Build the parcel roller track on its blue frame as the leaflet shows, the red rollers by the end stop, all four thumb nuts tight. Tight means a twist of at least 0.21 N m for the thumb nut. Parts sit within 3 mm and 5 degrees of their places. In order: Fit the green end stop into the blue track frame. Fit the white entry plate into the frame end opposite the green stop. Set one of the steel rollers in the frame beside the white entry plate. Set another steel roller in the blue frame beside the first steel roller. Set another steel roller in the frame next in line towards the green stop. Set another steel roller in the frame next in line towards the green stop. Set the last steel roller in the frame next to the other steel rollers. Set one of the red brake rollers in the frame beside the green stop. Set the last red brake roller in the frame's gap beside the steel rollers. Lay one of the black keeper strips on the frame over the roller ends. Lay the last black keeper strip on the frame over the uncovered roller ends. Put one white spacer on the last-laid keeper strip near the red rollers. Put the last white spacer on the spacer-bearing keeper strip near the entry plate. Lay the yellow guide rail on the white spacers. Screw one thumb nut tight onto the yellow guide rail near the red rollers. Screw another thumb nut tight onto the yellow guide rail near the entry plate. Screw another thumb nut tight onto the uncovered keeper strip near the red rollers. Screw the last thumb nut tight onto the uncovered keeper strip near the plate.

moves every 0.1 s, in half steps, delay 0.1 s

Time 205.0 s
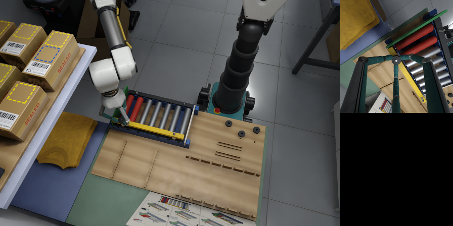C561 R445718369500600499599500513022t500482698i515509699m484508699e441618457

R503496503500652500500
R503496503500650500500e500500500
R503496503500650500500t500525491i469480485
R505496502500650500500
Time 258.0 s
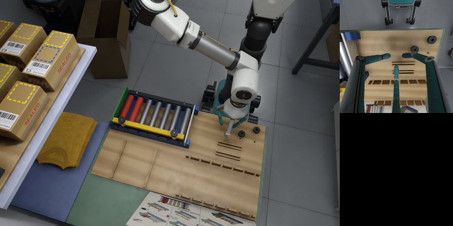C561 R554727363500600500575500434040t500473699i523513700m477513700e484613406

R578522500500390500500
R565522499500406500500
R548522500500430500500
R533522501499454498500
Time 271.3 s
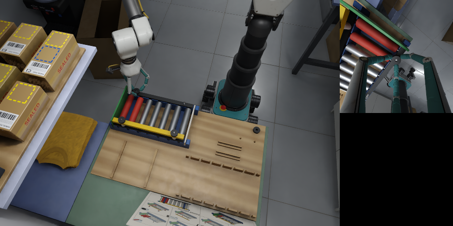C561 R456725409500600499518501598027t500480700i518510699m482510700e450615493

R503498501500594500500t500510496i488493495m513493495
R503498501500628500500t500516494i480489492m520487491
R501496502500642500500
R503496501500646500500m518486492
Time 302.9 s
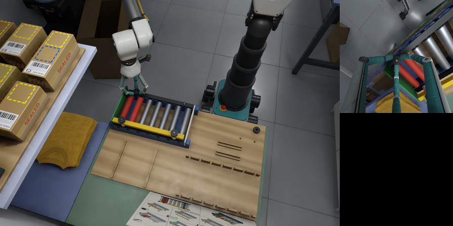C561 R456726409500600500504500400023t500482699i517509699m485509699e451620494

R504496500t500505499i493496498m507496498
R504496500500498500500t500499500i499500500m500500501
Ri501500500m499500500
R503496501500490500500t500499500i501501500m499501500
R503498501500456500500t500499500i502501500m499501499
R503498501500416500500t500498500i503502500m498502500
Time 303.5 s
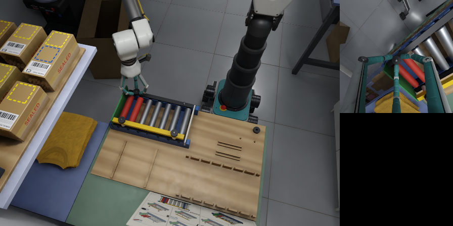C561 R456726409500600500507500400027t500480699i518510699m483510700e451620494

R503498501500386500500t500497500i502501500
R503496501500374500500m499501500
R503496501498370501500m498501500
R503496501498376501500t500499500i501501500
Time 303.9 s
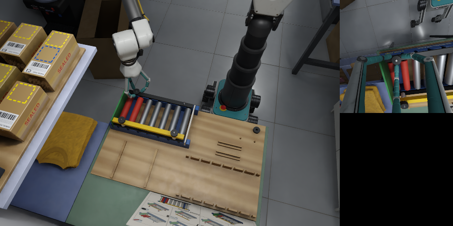C561 R456726409500600501564500424033t500477699i520511699m481512699e451620494

R503498501498410501500t500499500
Rt500499500m499500500
R503498501501482502500
hold
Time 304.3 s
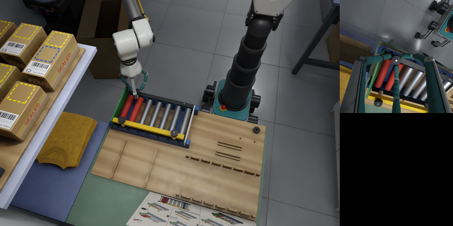C561 R456726408500600500593500462035t500476699i521512699m479512699e451620494

hold
R503496501
Rt500505500i496498500m504497500
R503496501500502500500
Rm504497500
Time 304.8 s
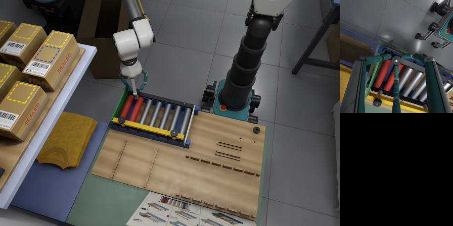C561 R456726409499600500593501463034t500477699i521512699m480512699e451620494

R503498501500504500500t500501500i500500501m501500500
R503498501500524500500t500506498i493496497m508496497
R503498501500562500500t500511497i486492495m514492495
R503498501500598500500t500506498i491495497m509494497
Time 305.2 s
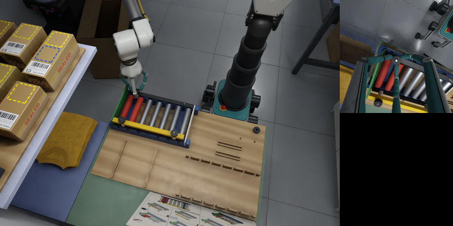C561 R456726409500600500591500460026t500481699i518510699m483510699e451620494

R503496503500618500500t500507498i490495497m510492497e498494496
R503496503500624500500t500509497i488494496m511491496
R503496501500626500500t500510497i487494496m512490495
R503498501500606500500i487493496m513490495
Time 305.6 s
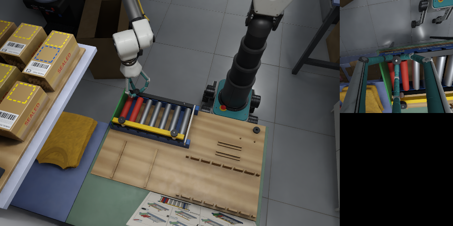C561 R456726409500600501552501415024t500482699i517509699m484510699e451620494

R503496501500568500500t500510497
Rt500511496i486493495
Rm513489494
hold
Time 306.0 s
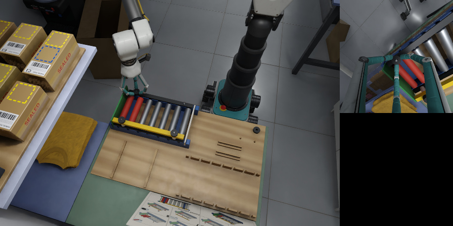C561 R456726409500600501508501400023t500482699i516509699m485510699e451620494

Rt500511497
Rt500508498i490494497m510492497
Rt500503499i496498499m503497499
R503496503500498500500t500499500i501500500m499500500
Rt500499500i501501500m499501500
R503498501500490500500t500498500i502501500m499501500
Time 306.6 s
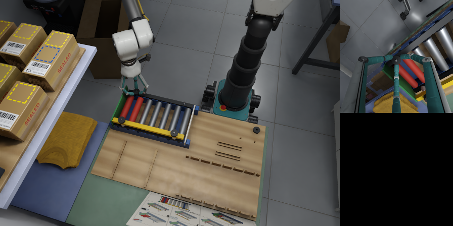C561 R456726409500600501507501400025t500481699i517510699m484510699e451620494

R503498501500458500500t500498500i502501500m498501500
R503498501500418500500
R503496501500390500500t500498500i501501500m498501500
R503496501498378501500t500498500i501501500m498501500
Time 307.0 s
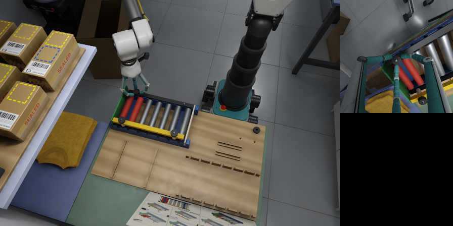C561 R456726409500600501527501404030t500479699i519511699m482511699e451620494

R503496501498374501500i501501500
R503496501498380501500t500498501
R503496501501414502500m499500500
R503498501501452502500i501500500
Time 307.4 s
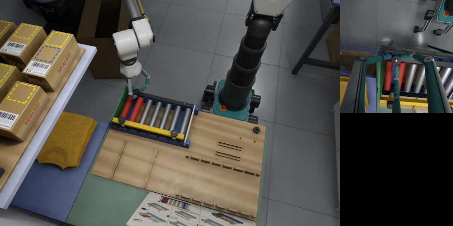C561 R456726409500600500583500445034t500477699i520512699m480512699e451619494

R503498501
R503498501500496500500
hold
hold
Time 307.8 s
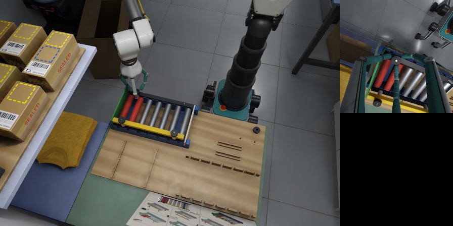C561 R456726409500600500593500463036t500476700i521512699m479512699e451620494

Rt500505500i496498500m504497500
hold
R503496501500502500500t500505500i496498500
R503496501500510500500t500501500i499500500m501500500
R503496501500544500500t500507497i492496497m508496497
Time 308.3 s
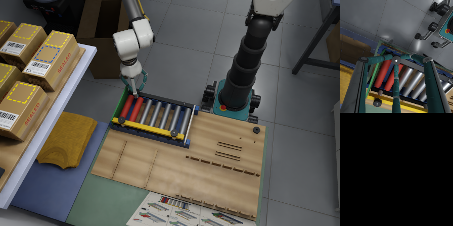C561 R456726409500600500593500463027t500480700i518510699m482510699e451620494

R503498501500582500500t500513495i485492494m515491494
R503498501500610500500t500511496i486492495m514491495
R503498501500622500500
R503496501500626500500i485494495
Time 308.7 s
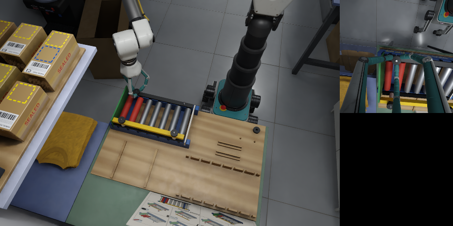C561 R456726409500600500573500431023t500483698i517508698m485510699e451620494

R503496501500620500500t500510497m513490495
R503496501500586500500i484494495
Rt500511497m514489495
R503496501500518500500i483494495
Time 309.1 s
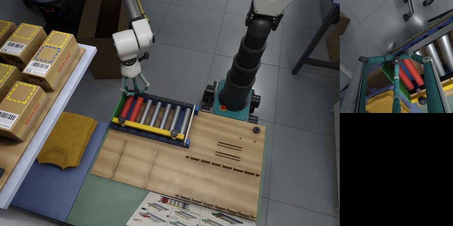C561 R456726409500600500515500401023t500483698i517508698m485510699e451620494

hold
Rt500512497m515489494
Rt500512496i482494494m516489493
Rt500506498i491497497m508494497
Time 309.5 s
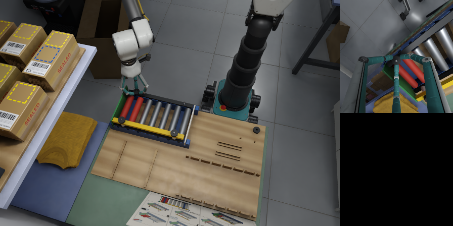C561 R456726409501600500507500400023t500483699i516508699m484510699e451620494

R503496501501498502500t500500499i500499500m500500501
Rt500499500i501500500m499500500
Rt500498500i501501500m499501500
R503498501500476500500t500498500i501501499m498501499
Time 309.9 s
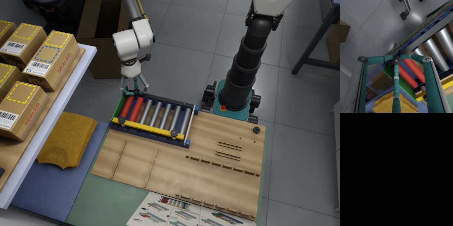C561 R456726409500600501508501400026t500481698i518509699m483510699e451620494

R503498501500436500500t500498500i502501500m498501500
R503498501500402500500m498501500
R503498501500382500500t500498500i501501500m498501500
R503498501500376500500i501501500m498501500
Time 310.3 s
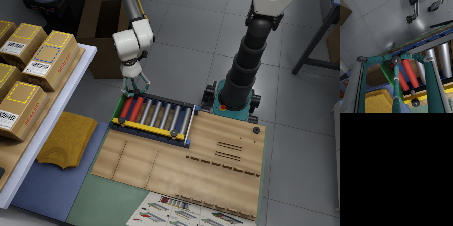C561 R456726409500600501543501410031t500479699i520510699m481511699e451620494

R503498501500374500500t500498501i501502501
R503498501500394500500t500498501
R503496501500434500500
hold
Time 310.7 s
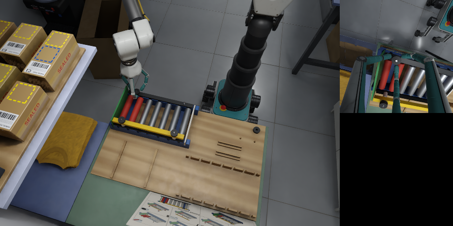C561 R456726409500600501590501456035t500476699i521512700m480512699e451620494

hold
R503498501498498501500
hold
hold
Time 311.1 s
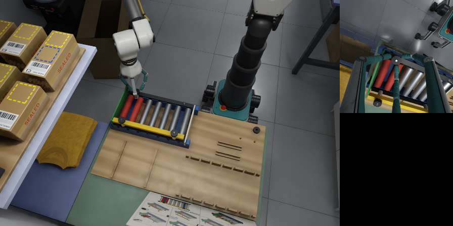C561 R456726409500600500593500463035t500476699i521512700m480512699e451620494

R503496501500500500500
Rt500503500i497498500m501499501
R503496501t500505500i495497500m503498501
Rt500505500
R503498501500502500500t500505500i495497500m505497500
